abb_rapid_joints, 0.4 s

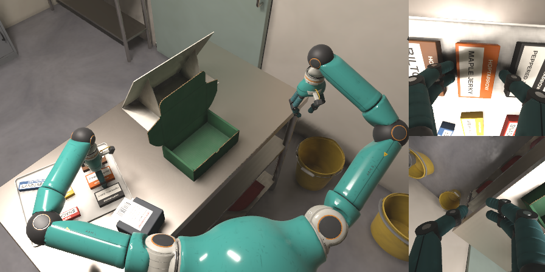R joints 147 83 -83 90 115 -115 -45, 479 -303 256, 1 -3 -100, 3 100 -3, 28, tips 0 -23 146, 12 22 147, -12 22 147. L joints 82 97 -48 98 99 -92 44, 489 439 23, 0 0 -100, -94 -33 -1, 70, tips 0 44 145, 12 -43 146, -12 -43 146. Torso joints 361. Base. Camera -256 178 1158, 60 -11 -79, -18 -98 0
T_ROB_R: MoveAbsJ [146.6,82.7,-82.6,89.8,115.1,-114.6,-45.3], vmax, fine, tool0;
T_ROB_R: g_MoveTo 27.7;
T_ROB_R: Set_thumb [0.0,-22.8,145.6];
T_ROB_R: Set_index [11.5,21.8,146.9];
T_ROB_R: Set_middle [-11.5,22.2,146.9];
T_ROB_L: MoveAbsJ [82.2,97.5,-47.8,98.0,99.1,-91.6,44.0], vmax, fine, tool0;
T_ROB_L: g_MoveTo 70.3;
T_ROB_L: Set_thumb [0.0,44.0,145.5];
T_ROB_L: Set_index [11.5,-43.3,146.5];
T_ROB_L: Set_middle [-11.5,-43.4,146.4];
Set_torso [361.5];
Set_base [0.0,0.0,0.0];

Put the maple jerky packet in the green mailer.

T_ROB_R: g_MoveTo 27.9;
T_ROB_R: Set_thumb [0.0,-22.8,145.5];
T_ROB_R: Set_index [11.5,21.7,146.9];
T_ROB_R: Set_middle [-11.5,22.6,147.0];
T_ROB_L: MoveAbsJ [82.1,97.4,-47.8,98.1,99.0,-91.4,44.1], vmax, fine, tool0;
T_ROB_L: g_MoveTo 63.3;
T_ROB_L: Set_thumb [0.0,41.4,145.6];
T_ROB_L: Set_index [11.5,-39.1,146.1];
T_ROB_L: Set_middle [-11.5,-39.4,146.5];
Set_base [0.0,-0.2,0.0];
